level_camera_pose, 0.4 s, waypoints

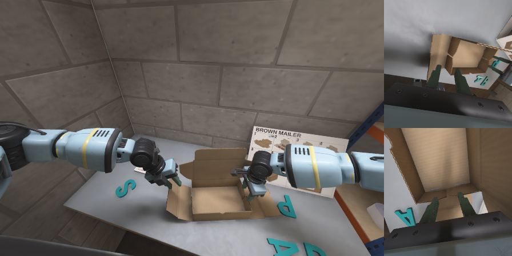R 251 580 305, -2 100 2, -6 -2 100, 47. L -72 495 295, 41 91 2, 91 -41 3, 33. Base. Camera 660, 0 58 81, 100 0 0
R563645326498600502494498600047 L482624324541591502591459503033 B500500500

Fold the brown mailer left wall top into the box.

R563648326499600501494499600048 L471629323537593501593463503025
